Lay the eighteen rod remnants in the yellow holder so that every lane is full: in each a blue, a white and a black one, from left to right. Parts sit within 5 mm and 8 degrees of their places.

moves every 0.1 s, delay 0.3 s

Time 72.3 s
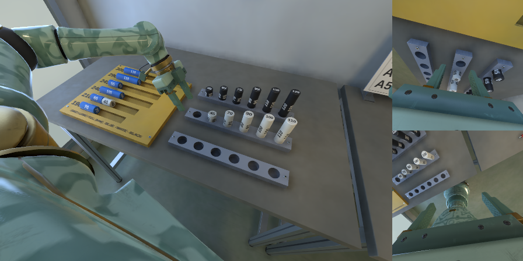C552 R568533274499600500578501438110e605494215 L497603353550583477540501592056e408544330 E538552

L514506495498500493500
L507504497499500496500
hold
hold
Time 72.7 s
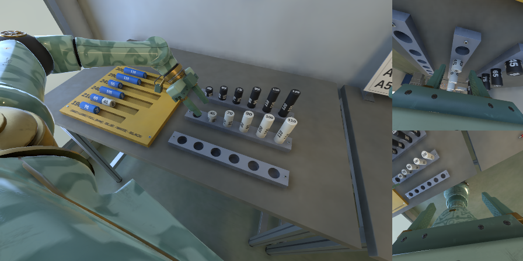C552 R568533274499600500578501438110e605494215 L508606350563572472540500592056e412548332 E538552

hold
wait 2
L504506497499500500500
L509512495
L511513495
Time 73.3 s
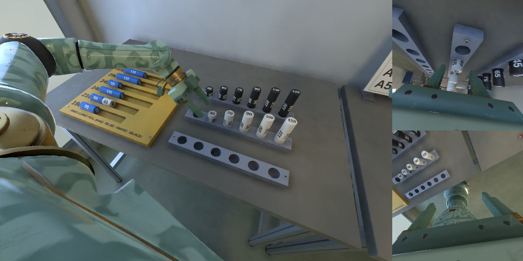C552 R568533274499600500578501438110e605494215 L509606350564571472540500592056e412548332 E538552

L510511496500500500482e509501505
L506508497
L504504498
hold
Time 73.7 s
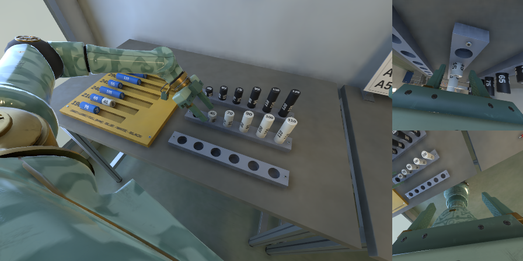C552 R568533274499600500578501438110e605494215 L513611348564571471540501592040e415550334 E538552

hold
hold
L499499499500500500462
hold
hold
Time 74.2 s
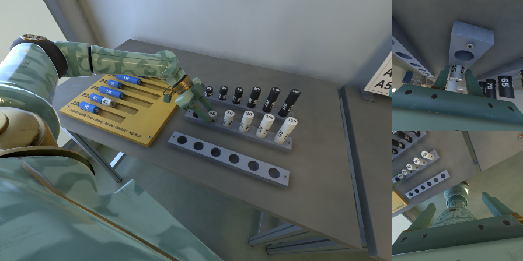C552 R568533274499600500578501438110e605494215 L514612348564571471540501592038e416550334 E538552

L500500500
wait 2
L500487500
L499476500500500501500
L490475501502500505500
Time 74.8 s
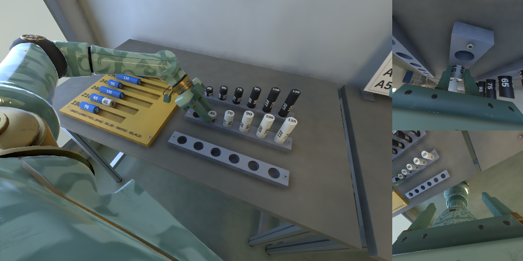C552 R568533274499600500578501438110e605494215 L513612348564571471540501592029e416550334 E538552

L480482501504500510500
L470488502506500514500
L463492502507500517500
L459495502507500518500
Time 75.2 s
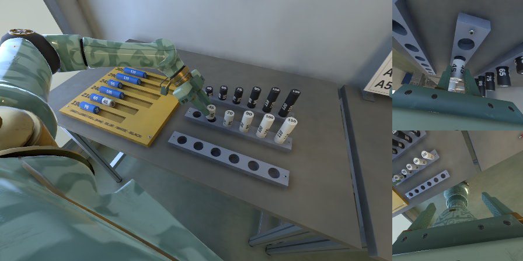C552 R568533274499600500578501438110e605494215 L509603348559576474540501592029e413546333 E538552

L458497502507500518500
L459498502507501518500
L459499501507501518500
L459499501507500519500
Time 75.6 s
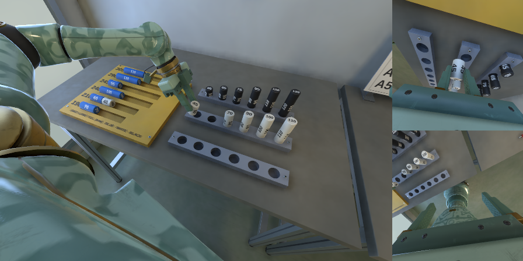C552 R568533274499600500578501438110e605494215 L491601350536592484539501592029e407542329 E538552

L458500501508500519500
L459500501508500518500
L459500501507500518500
L459500501507501519500
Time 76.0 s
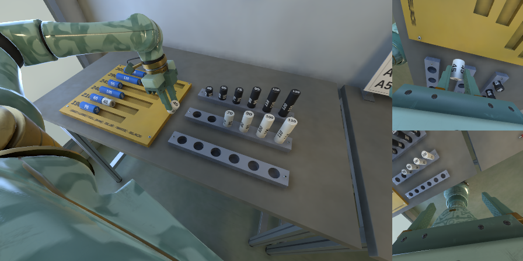C552 R568533274499600500578501438110e605494215 L476600350514599493539501592029e402541326 E538552

L459500501507501519500
L459501501507500518500
L459501501507500518500
L460502500507500519500
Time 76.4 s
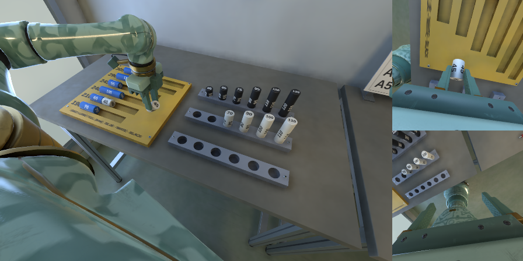C552 R568533274499600500578501438110e605494215 L459601351489599504540501592029e398541322 E538552

L460502500508500519500
L460502500508500518500
L460503500507500518500
L460504501507500519500
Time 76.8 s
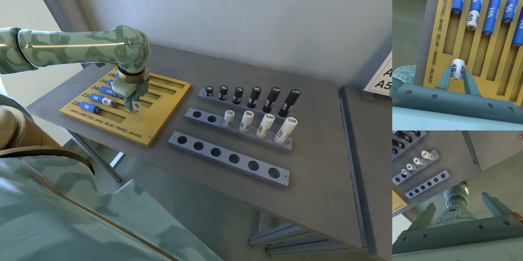C552 R568533274499600500578501438110e605494215 L440601352461591516539501592029e395541319 E538552

L461505502507500518500
L469505502506500515500
L477505502504501511500
L487503502502501507500
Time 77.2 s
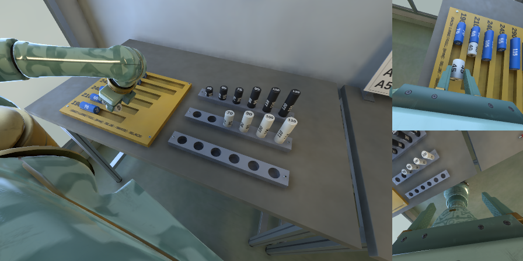C552 R568533274499600500578501438110e605494215 L426603352443578524539501592029e392542316 E538552

L493502501501500504500
hold
hold
hold
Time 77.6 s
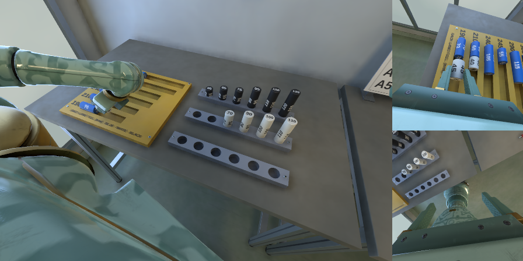C552 R568533274499600500578501438110e605494215 L420604353434570527540502592029e391542315 E538552

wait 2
L493506502
L487513505501500499500
L485516506
L487515505
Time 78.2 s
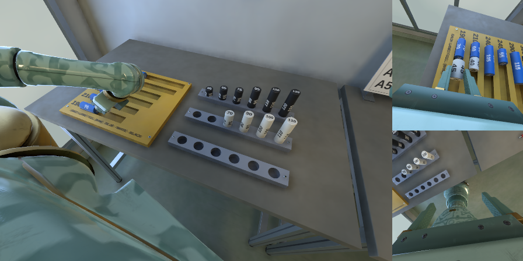C552 R568533274499600500578501438110e605494215 L419605354434570527540502592029e391542315 E538552

L491512503
L495509501500500500513
L498504500
hold
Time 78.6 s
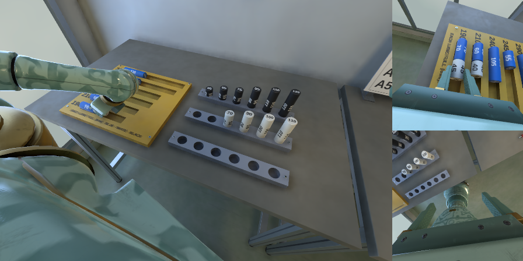C552 R568533274499600500578501438110e605494215 L413612356434570528539501592029e390542313 E538552

hold
hold
L500500500
hold
hold
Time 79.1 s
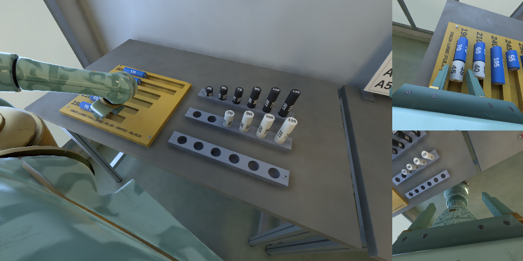C552 R568533274499600500578501438110e605494215 L413613356434570528539501592042e390542313 E538552

hold
L501488499499500496500
L505478498497500491514
L517477496495500488500
L531483495493500485500
L543489495493500484500
L548493496493500483500
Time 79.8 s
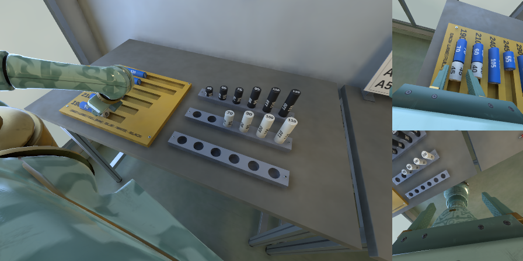C552 R568533274499600500578501438110e605494215 L416606356442578525539500592056e387541310 E538552

L549495496492500482500
L549496495492500481500
L549497495492500481500
L550498496492500482500
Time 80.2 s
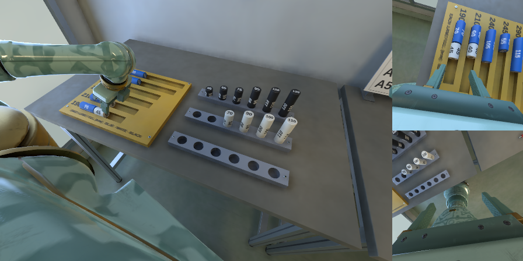C552 R568533274499600500578501438110e605494215 L432603354460590517540500592056e391541314 E538552

L551499496492500482500
L551499495493500481500
L550499495493500481500
L550499495492500481500
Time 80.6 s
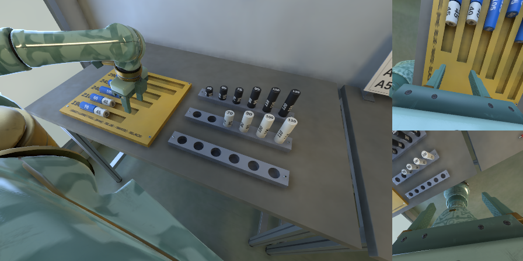C552 R568533274499600500578501438110e605494215 L455602352488599504540501592056e396541320 E538552

L551500496492500481500
L551501496492500481500e514501512
L550501495493500481500e516501512
L551500495493500481500
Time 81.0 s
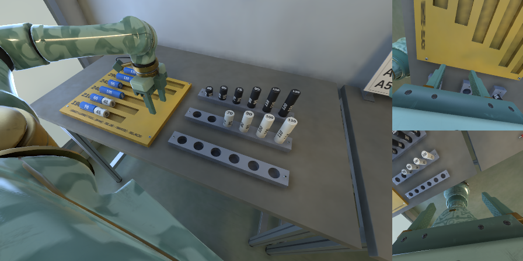C552 R568533274500600500578501438110e605494215 L474602350511599494540501592056e402542326 E538552

L551501495492500481500
L551502495492500481500
L551504495493499481500
L549505494493499482500
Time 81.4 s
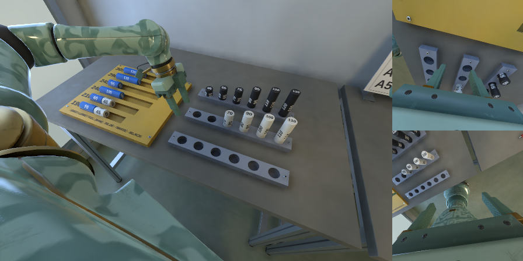C552 R568533274499600500578501438110e605494215 L495602348536592484540501592056e409543331 E538552

L540506494494500485500
L528507495496500489500
L516506496498499493500
L508504497499499496500
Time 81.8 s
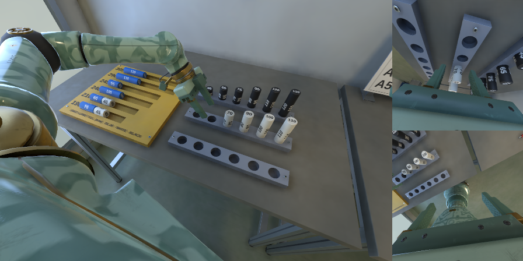C552 R568533274499600500578501438110e605494215 L515603346557578474540501592056e418549335 E538552

hold
hold
hold
hold
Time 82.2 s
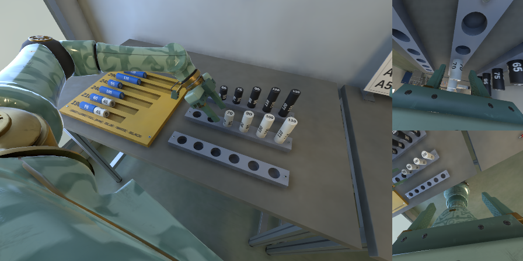C552 R568533274499600500578501438110e605494215 L522605344564571472539500592056e420551336 E538552

hold
L505506498e507500501
L510512496499501501500e513502503
L511513495
L509513495500500500482
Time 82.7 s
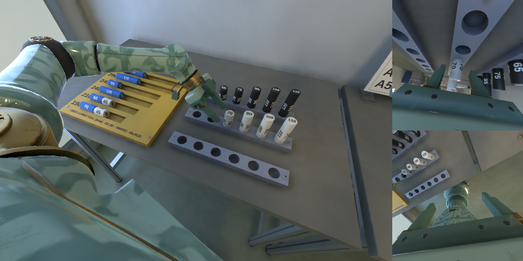C552 R568533274499600500578501438110e605494215 L523607344564571472539500592056e421552336 E538552

L506508497500500500500
L503504498
hold
hold
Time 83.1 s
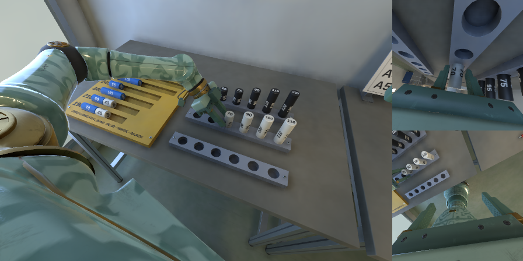C552 R569534275499600500578501438110e605495215 L527613343564571471540502592038e425555337 E538552

hold
L500499500500500500462
hold
hold
hold
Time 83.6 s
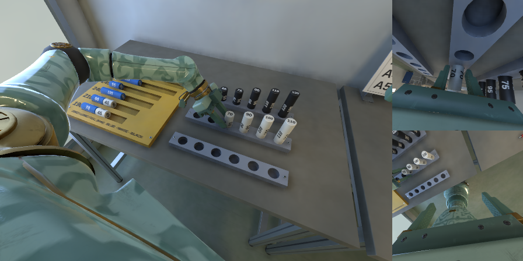C552 R569534275499600500578501438110e606495215 L527614343563572471540502592036e426555337 E538552

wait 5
L499499499
hold
hold
L500499500
L500497500
L500487500
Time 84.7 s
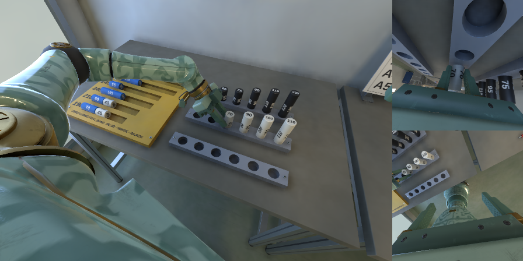C552 R569534275499600500578501438110e606495215 L527613343563572471540502592029e426555337 E538552

L498477500501500500500
L490476504502500505500
L479482510504500510500
L469488516506500514500
L462493519507500516500
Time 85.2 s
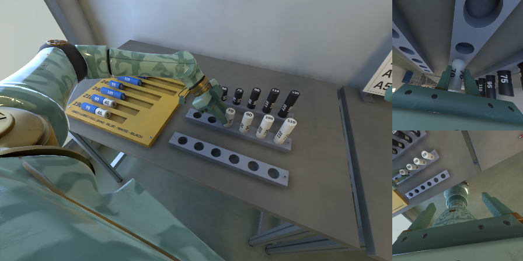C552 R569534275499600500578501438110e605495215 L526607343563572472540501592029e424552337 E538552

L459495520507500518500
L457497521507500518500
L458498521508501518500
L458499521508501519500
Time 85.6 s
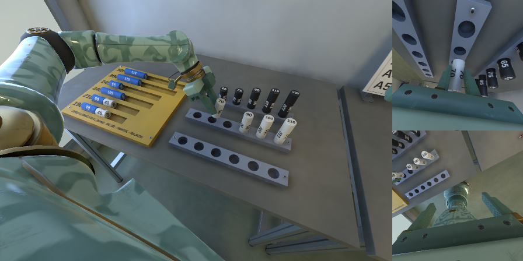C552 R569534275499600500578501438110e606495215 L511603351544587480540501592029e420546336 E538552

L458499521508500519500e497489499
L458500521507500518500
L458500521507500518500
L458500521508500519500
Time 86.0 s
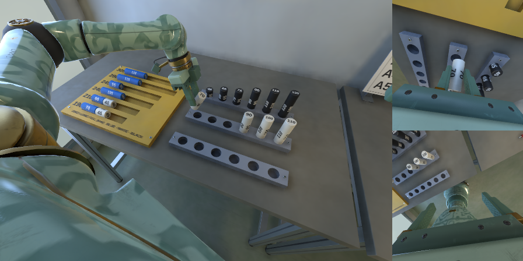C552 R569534275499600500578501438110e606495215 L496602359523597489540501591029e417542335 E538552

L458501521508500519500
L459501520508500518500
L459501520508500518500
L458501521508500519500
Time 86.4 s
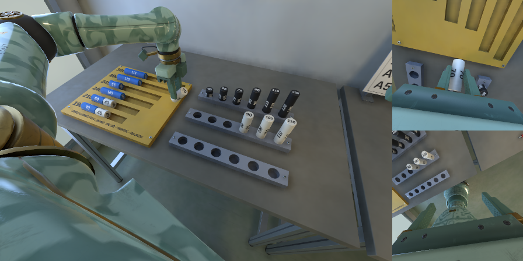C552 R569534274499600500578501438110e606495215 L479602368498600499540501592029e416540335 E538552

L458501521508500519500
L459502520508500518500
L459502520508500518500
L459503520507500518500
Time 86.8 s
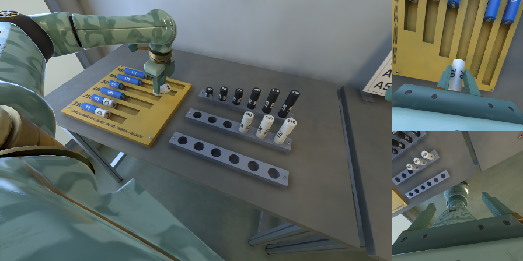C552 R569534274499600500578501438110e606495215 L462603377473596510540501592029e415540334 E538552

L459504520507500519500e502502501
L461505519508501518500e502502501
L468505515507501515500
L476505510505500511500
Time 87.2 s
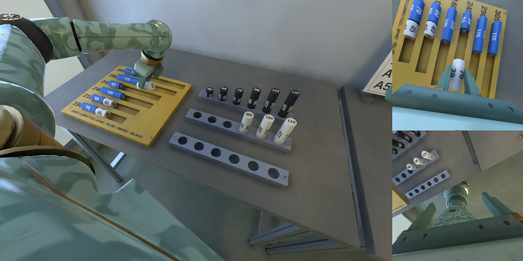C552 R569534274499600500578501438110e606495215 L445604385450585520540502592029e414541334 E538552

L486503506503500507500
L493502503
hold
hold
